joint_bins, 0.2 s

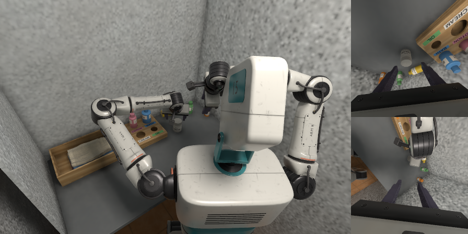R joints 148 7 -92 92 -63 92 -4, 381 29 1135, 50 -2 -87, 86 -3 50, 57. L joints 120 40 -110 114 80 -68 71, 533 142 924, 53 -5 -85, 10 99 0, 82. Torso joints 241. Base. Camera -302 205 1666, 75 -6 -66, -4 -100 4

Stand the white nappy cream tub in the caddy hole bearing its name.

128 128 128 128 128 128 128 113 124 122 127 124 126 130 129 164 128 128 128 128
